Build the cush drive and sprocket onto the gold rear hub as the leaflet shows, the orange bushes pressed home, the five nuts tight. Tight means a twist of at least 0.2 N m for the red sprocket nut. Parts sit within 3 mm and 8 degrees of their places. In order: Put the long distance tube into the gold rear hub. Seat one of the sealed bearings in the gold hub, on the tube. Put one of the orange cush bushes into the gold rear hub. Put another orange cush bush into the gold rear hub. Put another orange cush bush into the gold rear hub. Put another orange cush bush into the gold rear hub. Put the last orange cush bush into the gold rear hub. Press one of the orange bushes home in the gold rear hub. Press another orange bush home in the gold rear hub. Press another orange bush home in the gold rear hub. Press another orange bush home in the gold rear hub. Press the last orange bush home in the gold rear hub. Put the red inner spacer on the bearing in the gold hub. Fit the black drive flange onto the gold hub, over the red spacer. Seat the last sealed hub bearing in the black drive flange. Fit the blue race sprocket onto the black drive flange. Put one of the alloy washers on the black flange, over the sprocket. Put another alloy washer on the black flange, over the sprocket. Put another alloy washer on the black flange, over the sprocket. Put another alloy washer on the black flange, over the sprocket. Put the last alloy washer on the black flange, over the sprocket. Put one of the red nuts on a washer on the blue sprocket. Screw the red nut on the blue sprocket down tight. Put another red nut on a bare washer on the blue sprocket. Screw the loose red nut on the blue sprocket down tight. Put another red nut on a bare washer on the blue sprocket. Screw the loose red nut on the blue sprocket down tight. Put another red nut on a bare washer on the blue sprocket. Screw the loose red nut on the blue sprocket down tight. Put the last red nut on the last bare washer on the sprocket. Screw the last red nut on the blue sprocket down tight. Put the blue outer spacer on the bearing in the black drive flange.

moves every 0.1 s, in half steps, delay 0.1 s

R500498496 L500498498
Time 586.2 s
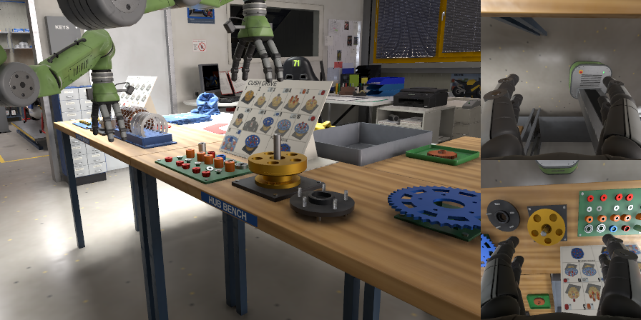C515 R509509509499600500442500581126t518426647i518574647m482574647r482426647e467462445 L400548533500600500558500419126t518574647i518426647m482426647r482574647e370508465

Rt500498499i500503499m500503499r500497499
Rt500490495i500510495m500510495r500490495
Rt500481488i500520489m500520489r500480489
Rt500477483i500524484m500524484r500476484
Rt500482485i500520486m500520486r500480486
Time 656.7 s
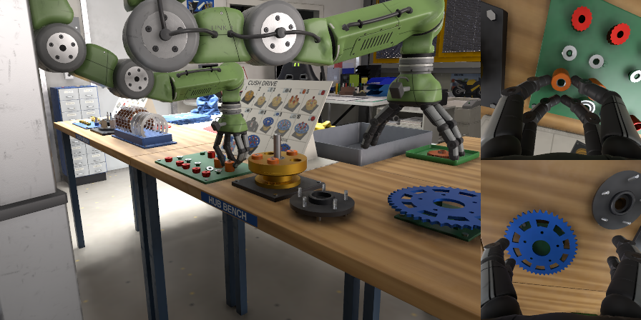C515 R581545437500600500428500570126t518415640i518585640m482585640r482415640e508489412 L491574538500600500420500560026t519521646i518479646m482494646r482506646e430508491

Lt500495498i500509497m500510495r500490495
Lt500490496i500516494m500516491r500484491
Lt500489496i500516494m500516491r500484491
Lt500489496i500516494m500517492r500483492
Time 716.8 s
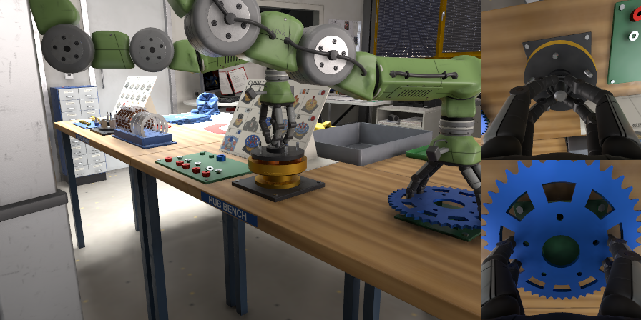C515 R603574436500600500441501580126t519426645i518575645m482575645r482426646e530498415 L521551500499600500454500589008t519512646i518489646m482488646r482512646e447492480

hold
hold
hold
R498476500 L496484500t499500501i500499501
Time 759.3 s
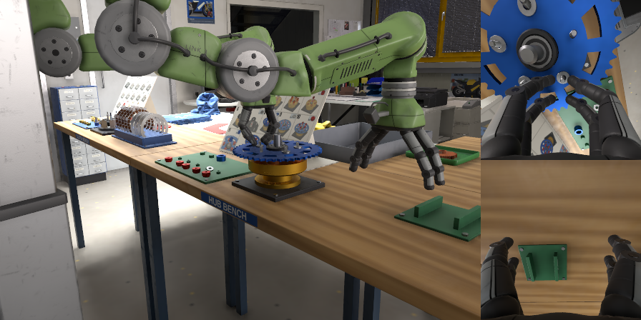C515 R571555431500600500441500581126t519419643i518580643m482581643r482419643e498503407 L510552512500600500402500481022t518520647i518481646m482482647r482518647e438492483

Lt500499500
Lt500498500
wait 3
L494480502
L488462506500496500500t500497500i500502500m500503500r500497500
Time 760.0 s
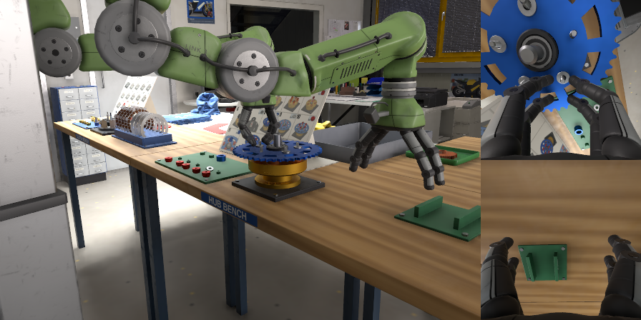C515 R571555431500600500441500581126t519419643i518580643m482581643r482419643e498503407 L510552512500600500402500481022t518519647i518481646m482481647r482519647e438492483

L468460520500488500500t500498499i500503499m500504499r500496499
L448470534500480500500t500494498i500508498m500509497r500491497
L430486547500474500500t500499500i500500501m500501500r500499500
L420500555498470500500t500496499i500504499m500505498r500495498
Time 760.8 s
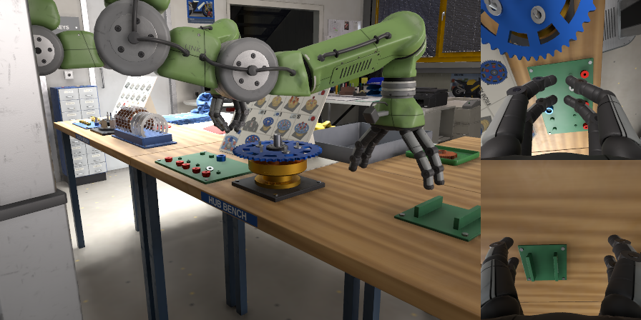C515 R571555431500600500441500581126t519419643i518580643m482581643r482419643e498503407 L485547531501600499414500449011t518514646i518487646m482487646r482513646e422491485

L436540543500476502500t500502501
L444554536500480502500
L454562530500484500500
L464560524502486500500
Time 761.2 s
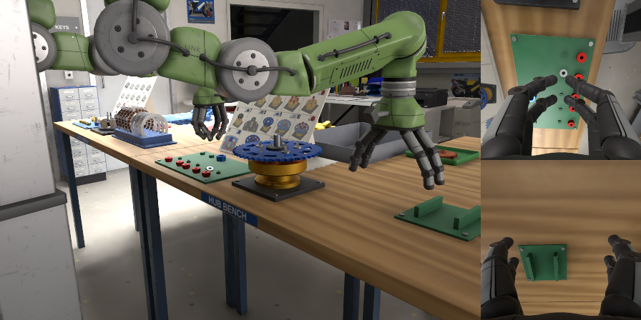C515 R571555431500600500441500581126t519419643i518580643m482581643r482419643e498503407 L472556540500600499424500435013t518515646i518486647m482486646r482514646e417496486

L474548516502490500500
L482530510502494500500
L490514504
L496504500
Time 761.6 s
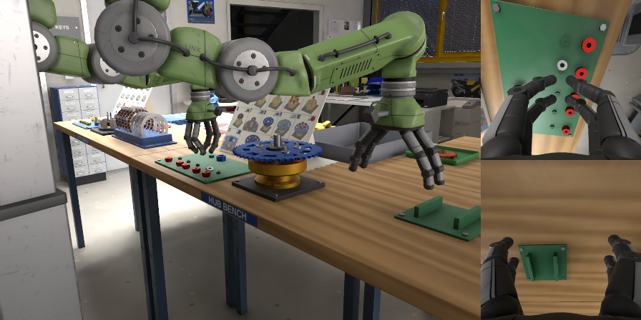C515 R571555431500600500441500581126t519419643i518580643m482581643r482419643e498503407 L468566543500600500428500430013t518515647i518485647m482485646r482515646e416499486

hold
hold
hold
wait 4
L500512498500502500500
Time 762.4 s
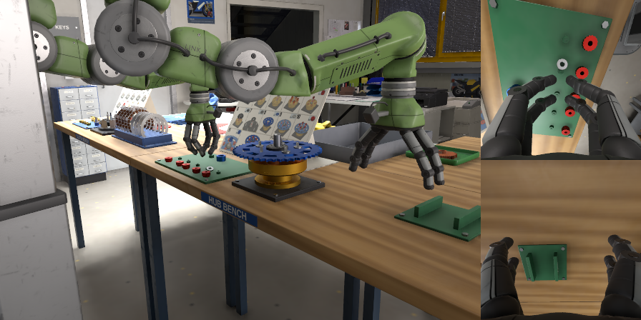C515 R571555431500600500441500581126t519419643i518580643m482581643r482419643e498503407 L468566543500600500428500430013t518515647i518485647m482485646r482515646e415499486

L500526498500506500500
L500538498500508500500
L498540500500508500500
L498534500
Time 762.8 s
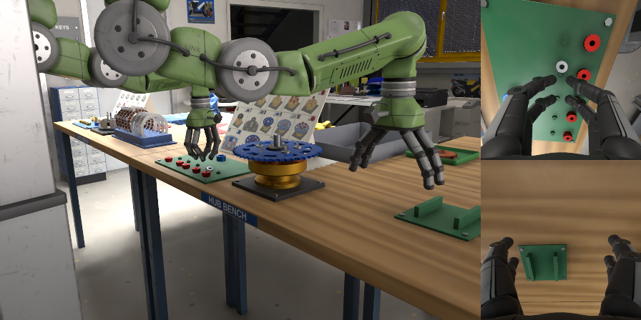C515 R571555431500600500441500581126t519419643i518580643m482581643r482419643e498503407 L468572543500600500425500434013t518515647i518485647m482485647r482515646e416502487

L498522498
L502510494
L506502490
L508500488
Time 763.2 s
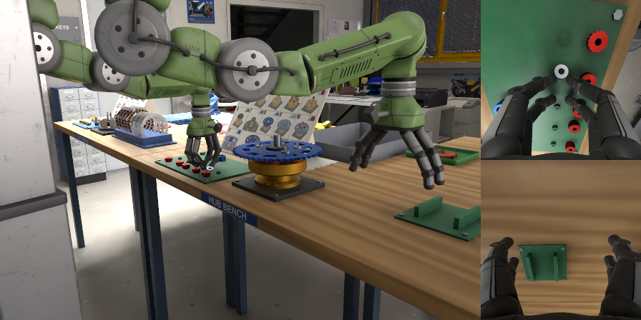C515 R571555431500600500441500581126t519419643i518580643m482581643r482419643e498503407 L468577543500600500424500435014t518515647i518485647m482485647r482515646e416503486

L510496488t500503500i500497500m500497500r500503500
L506490490
L502484494
L502482496
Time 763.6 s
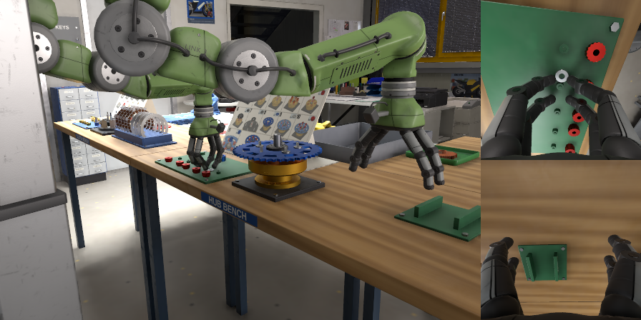C515 R571555431500600500441500581126t519419643i518580643m482581643r482419643e498503407 L470575540500600500424500434018t518517647i518483647m482483647r482517647e417502486

L502486496
L500492496
hold
hold
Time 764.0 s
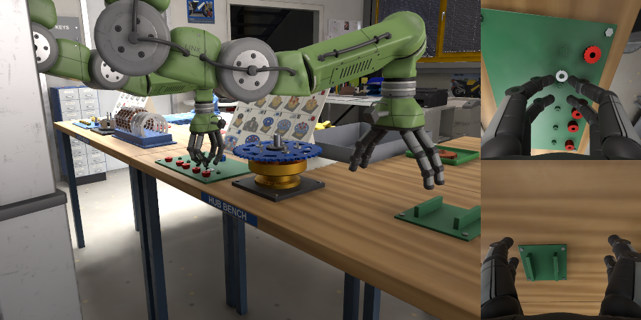C515 R571555431500600500441500581126t519419643i518580643m482581643r482419643e498503407 L471573540500600500424500434019t518518647i518482647m482482647r482518647e417502485

L498498500
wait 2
L498506500
L496516500
L496518500
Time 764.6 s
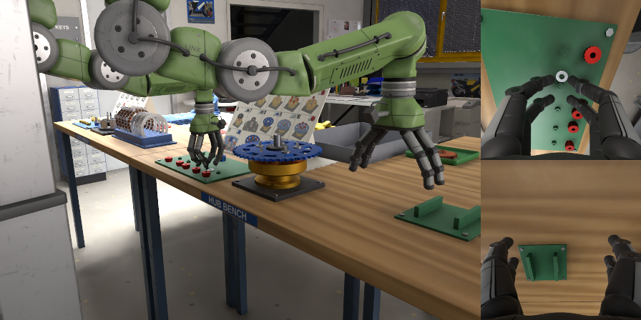C515 R571555431500600500441500581126t519419643i518580643m482581643r482419643e498503407 L471575540500600500424500434019t518518647i518482647m482482647r482518647e417502486

L496514500
hold
L498502498
Lt500497500i500503500m500503500r500497500
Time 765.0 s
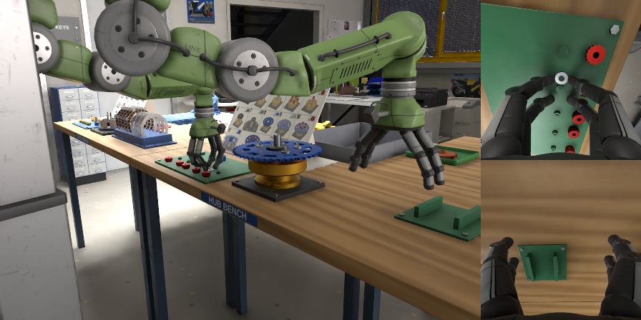C515 R571555431500600500441500581126t519419643i518580643m482581643r482419643e498503407 L471577540500600500424500434019t518518647i518482647m482482647r482518647e417503486

Lt500495500i500505500m500505500r500495500
Lt500495500i500505500
Lt500498500i500503500m500505500r500495500
Lt500501500i500500499m500505500r500495500
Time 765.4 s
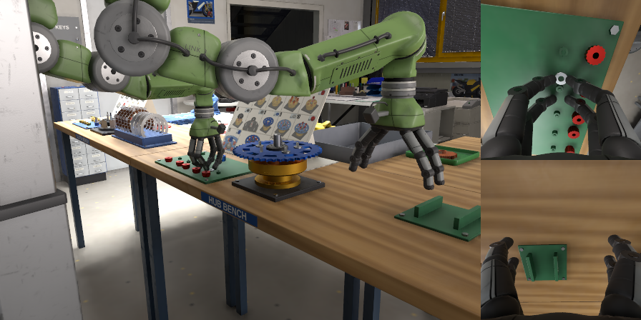C515 R571555431500600500441500581126t519419643i518580643m482581643r482419643e498503407 L471577540500600500424500434013t518514647i518485647m482487647r482513647e417503486

Lm500505500r500495500
Lm500505500r500495500
Lm500505500r500495500
Lt500499500m500501500r500499500
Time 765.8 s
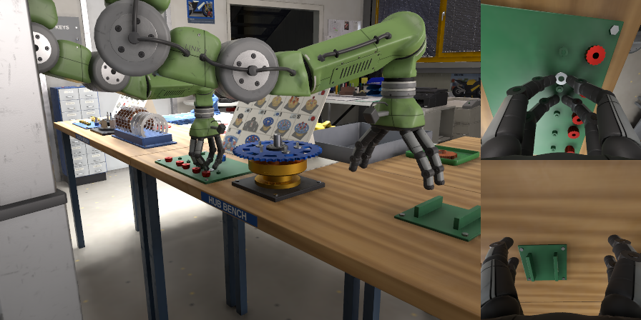C515 R571555431500600500441500581126t519419643i518580643m482581643r482419643e498503407 L471577540500600500424500434014t518515647i518485646m482492647r482508647e417503486

Lt500495498i500507498m500506497r500494497
Lt500493498i500509497m500507496r500493496
Lm500508496r500492496
Lt500495498i500507497m500508496r500492496
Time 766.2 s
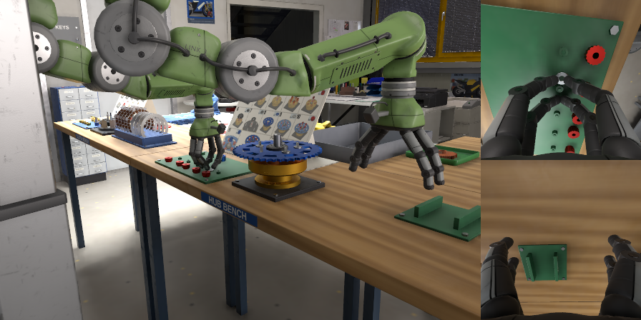C515 R571555431500600500441500581126t519419643i518580643m482581643r482419643e498503407 L471577540500600500424500434006t518511646i518489645m482494646r482506646e417503486

L498500500t500495498i500508497m500509496r500491496
Lt500494497i500510496m500511495r500489495
L498496498t500493497i500511495m500512494r500488494
L500480496t500492497i500512495m500513494r500487494
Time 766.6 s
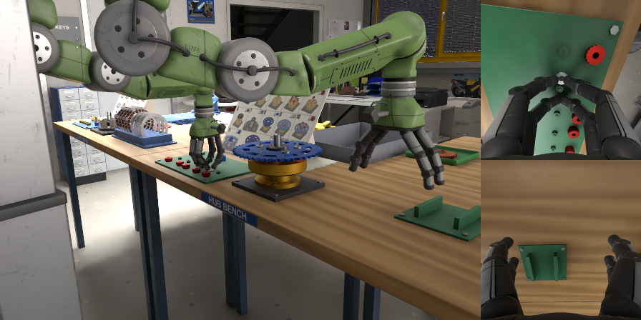C515 R571555431500600500441500581126t519419643i518580643m482581643r482419643e498503407 L471577540500600500424500434006t518511645i518489645m482494646r482506646e417503486

L506462490500496500500t500491496i500513494m500514493r500486493
L520444474500488500500e502486490
L534432456500480500500
L541430442500476500500
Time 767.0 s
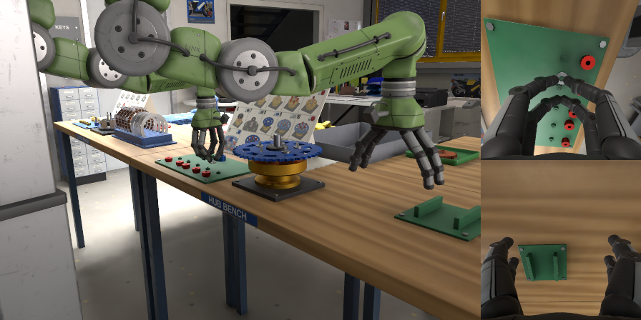C515 R571555431500600500441500581126t519419643i518580643m482581643r482419643e498503407 L475566535500600500430500428006t518511646i518489645m482495645r482506645e417499483

L547436436500472500500
L547440434498470500500
L549442434498472500500
L549446432498472500500
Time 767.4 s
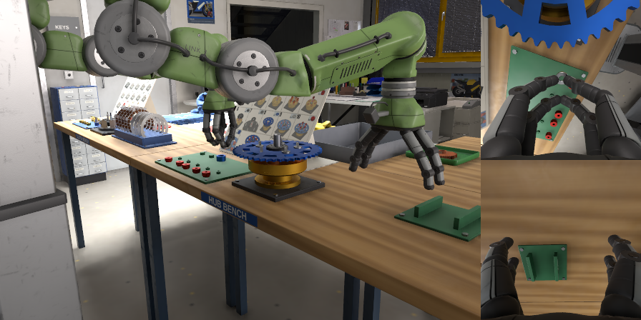C515 R571555431500600500441500581126t519419643i518580643m482581643r482419643e498503407 L485552520500600500447500415006t518511646i518489645m482495645r482506645e419493480

L551452430500470500500
L551468430500468500500
L551484432498468498500
L545496438498472498500
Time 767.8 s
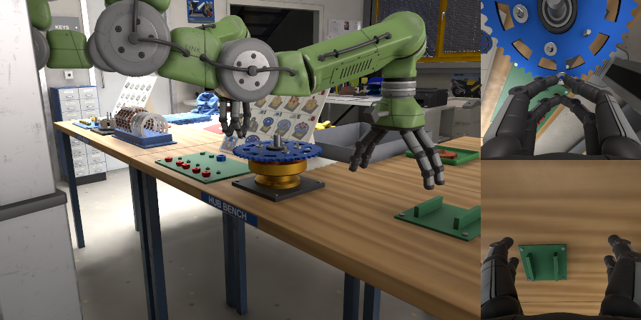C515 R571555431500600500441500581126t519419643i518580643m482581643r482419643e498503407 L497545505500600500467500405006t518511646i518489645m482494645r482506645e425490477

L538504446498476500500
L530506456500480500500
L524504464500484498500
L516502474500490498500
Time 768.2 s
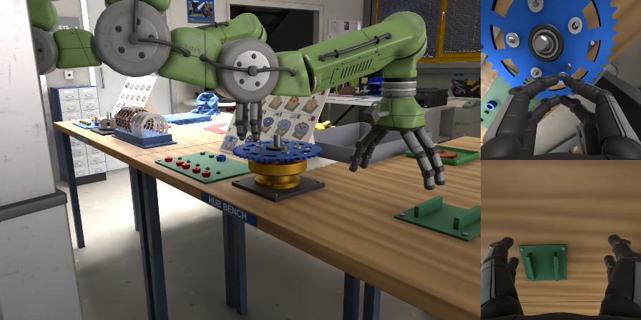C515 R571555431500600500441500581126t519419643i518580643m482581643r482419643e498503407 L504546495500600500482500402006t518511646i518489645m482494645r482506645e430489475

L510500484498494498500
L504500492498496498500
L500500498500498500500
L498500500
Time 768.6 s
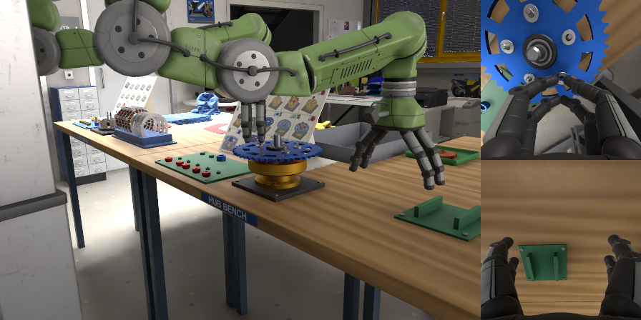C515 R571555431500600500441500581126t519419643i518580643m482581643r482419643e498503407 L506547493500600500486500401006t518511646i518489645m482494645r482506645e431489474

Le504552502
hold
L496498500
L496500500
L496504502
L494510502
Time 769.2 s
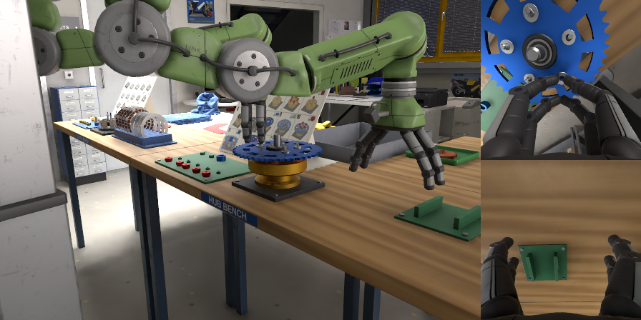C515 R571555431500600500441500581126t519419643i518580643m482581643r482419643e498503407 L506547493500600500486500401006t518511646i518489645m482494645r482506645e431489474

L494514500
L496516500
L498518500
L498516500
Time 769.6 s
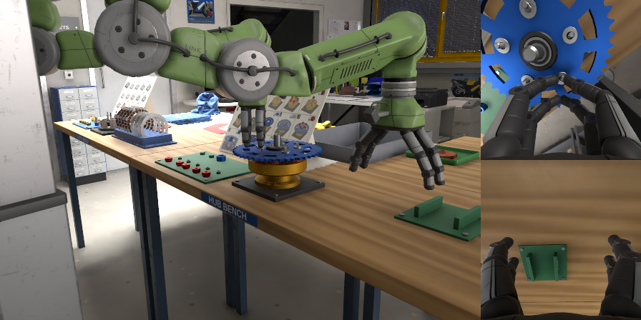C515 R571555431500600500441500581126t519419643i518580643m482581643r482419643e498503407 L506551493500600500486500401006t518511646i518489645m482494645r482506645e431490474

L496512500t500495498i500508497m500508496r500492496
Lt500502500i500499500m500496500r500504500
Lt500507501i500493501m500488501r500512501
Lt500508501i500491502m500487501r500513501
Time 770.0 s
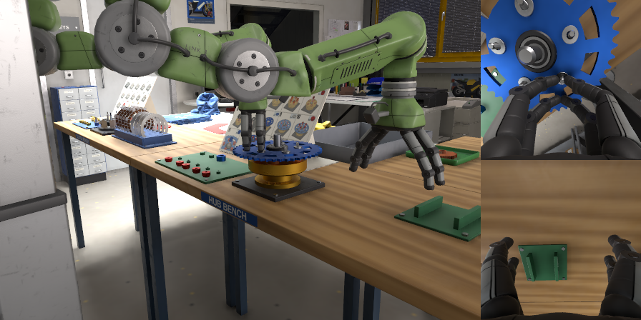C515 R571555431500600500441500581126t519419643i518580643m482581643r482419643e498503407 L506552493500600500486500401009t518513646i518488645m482491645r482509645e431491474

Lt500508501
Lt500506501i500496501
Lt500502500i500499500
Lt500499500
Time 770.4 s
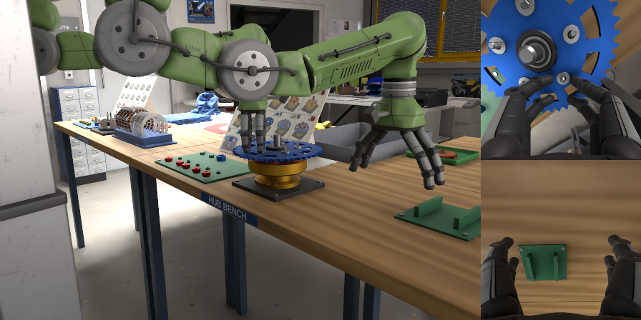C515 R571555431500600500441500581126t519419643i518580643m482581643r482419643e498503407 L506552493500600500486500401024t518521647i518481647m482481647r482519646e431491474

hold
hold
L492478504t500506500i500494500m500494500r500506500
L484460512
L462462534i500494500
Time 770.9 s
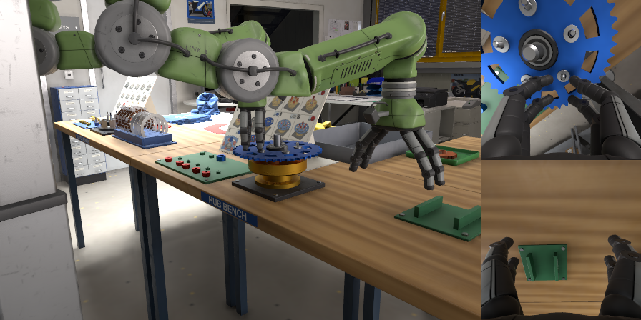C515 R571555431500600500441500581126t519419643i518580643m482581643r482419643e498503407 L505548494500600500486500401031t518524647i518477647m482477647r482523647e429489475

L438476557500498500500
L423492573500496500500
L419506577m500499500
L417512579500498500500
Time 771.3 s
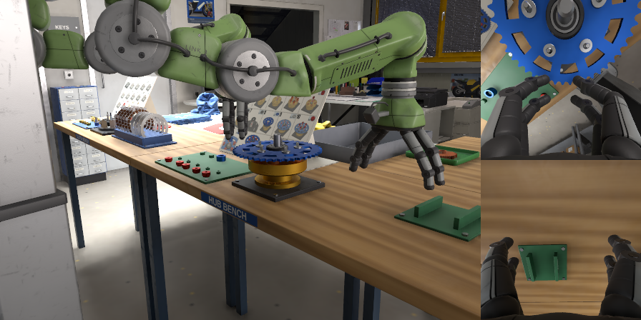C515 R571555431500600500441500581126t519419643i518580643m482581643r482419643e498503407 L490546508501600500487500401035t518526647i518474647m482475647r482525647e420493477

L419512579500498502500
L419512579500496502500
L419512577
L417514577502498502500
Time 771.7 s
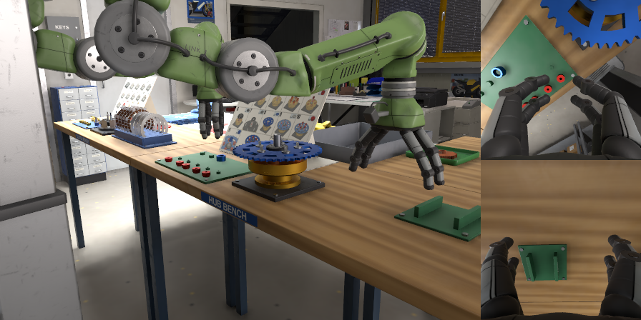C515 R571555431500600500441500581126t519419643i518580643m482581643r482419643e498503407 L473549526501600499490499401035t518526647i518474647m482474647r482525647e413496478

L419514577502498500500
L421516577502498500500
L423522575502496502500
L429532567
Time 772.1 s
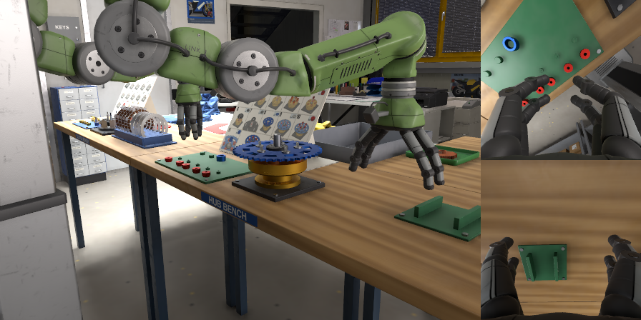C515 R571555431500600500441500581126t519419643i518580643m482581643r482419643e498503407 L456553542501600499492500400035t518526647i518474647m482474647r482525647e409499482

L438542557
L450548546
L460548536502498500500
L472540524
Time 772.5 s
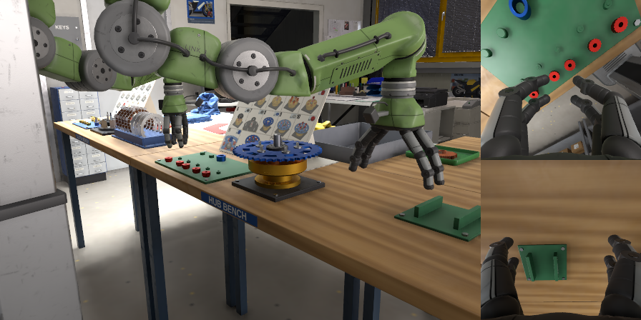C515 R571555431500600500441500581126t519419643i518580643m482581643r482419643e498503407 L445563553500600499493499400035t518526647i518474647m482474647r482525647e408503486

L482528516
L490514508
L496504502
hold
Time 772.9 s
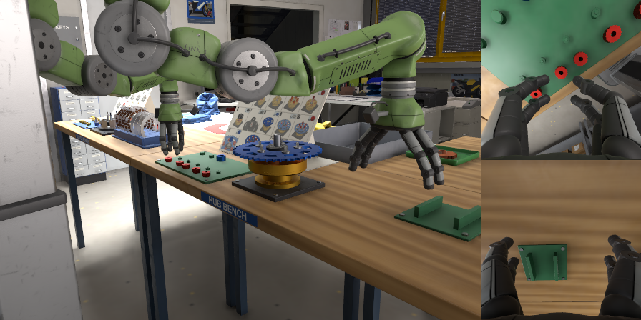C515 R571555431501600500441500581126t519419643i518580643m482581643r482419643e498503407 L443567556500600500493500400035t518526647i518474647m482474647r482525647e408505487

hold
hold
L500512498
L500524498
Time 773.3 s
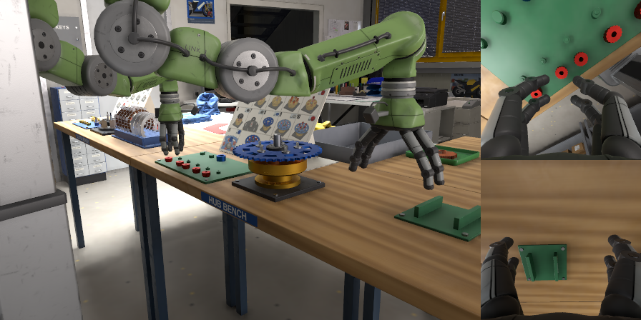C515 R571555431500600500441500581126t519419643i518580643m482581643r482419643e498503407 L443568556500600500493500400035t518526647i518474647m482474647r482525647e408505487

L498536498
L498540498
L498534498
L498520500
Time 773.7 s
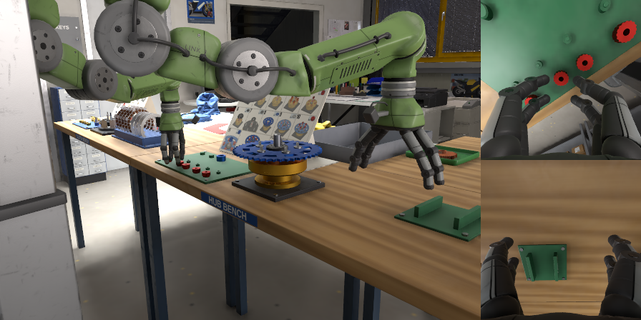C515 R571555431500600500441500581126t519419643i518580643m482581643r482419643e498503407 L443576556500600500493500400035t518526647i518474647m482474647r482525647e408508487

hold
L498502498
hold
Lt500497500i500503500m500503500r500497500
Lt500495500i500505500m500505500r500495500
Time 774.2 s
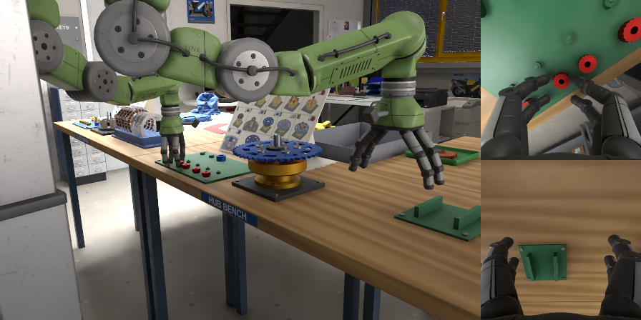C515 R571555431500600500441500581126t519419643i518580643m482581643r482419643e498503407 L443577556500600500493500400035t518525647i518475647m482475647r482525647e408509487

Lt500495500i500505500
Lt500495500i500505500m500505500r500495500
Lt500495500i500505500m500505500r500495500
Lt500495500i500505500m500505500r500495500
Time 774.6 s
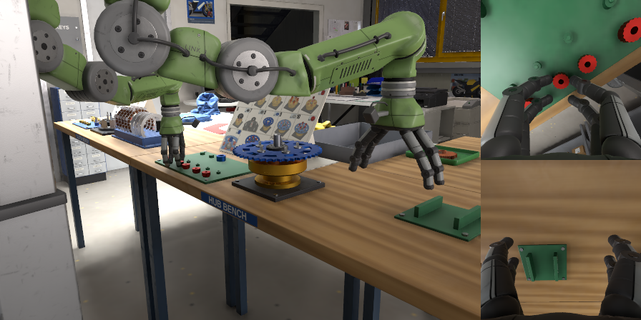C515 R571555431500600500441500581126t519419643i518580643m482581643r482419643e498503407 L443577556500600500493500400023t518519647i518480647m482481647r482519647e408509487

Lt501500500i500501500m500505500r500495500
Lt500501499m500505500r500495500
Lm500505500r500495500
Lm500505500r500495500
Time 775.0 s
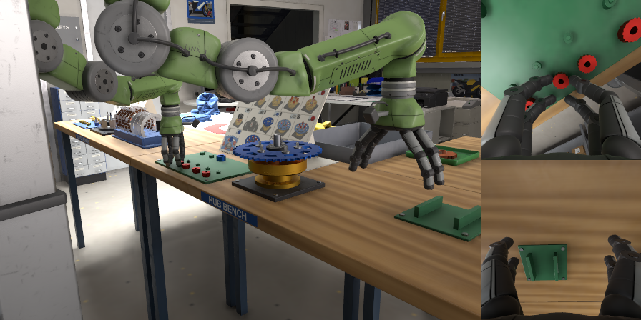C515 R571555431500600500441500581126t519419643i518580643m482581643r482419643e498503407 L443577556500600500493500400024t518520647i518480647m482486647r482513647e408509487

Lm500505500r500495500
Lm500505500r500495500
Lt500501500m500505500r500495500
Lm500505500r500495500
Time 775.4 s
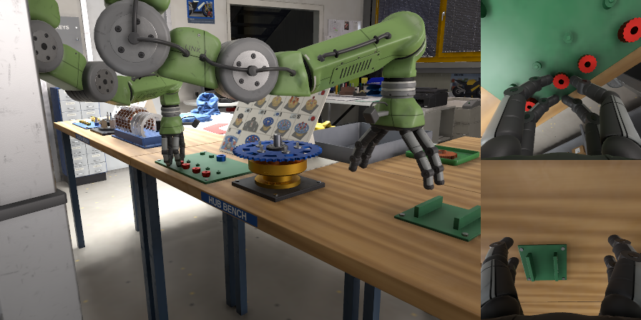C515 R571555431500600500441500581126t519419643i518580643m482581643r482419643e498503407 L443577556500600500493500400024t518520646i518480647m482492647r482508647e408509487

Lt500497499i500506498m500504498r500496498
Lt500492498i500513496m500510495r500490495
Lt500487496i500518493m500516491r500485491
Lr500485492
